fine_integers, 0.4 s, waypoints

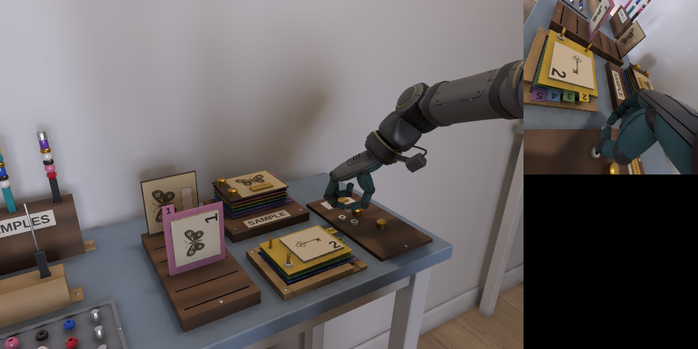R 499 -206 46, 0 -1 -100, 71 70 -1, 3, tips 15 27 91, 15 48 92, 5 37 55. Base. Camera 48 268 399, 77 -50 -40, -55 -84 -2
49948,-20631,4592,12082,28993,-90,287,1506,2690,9069,1535,4821,9150,529,3653,5468,0,0,0

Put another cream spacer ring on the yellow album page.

49988,-7985,6492,14219,28029,12,58,1548,3070,8920,1645,4498,9013,525,3652,5518,-2,4,-1
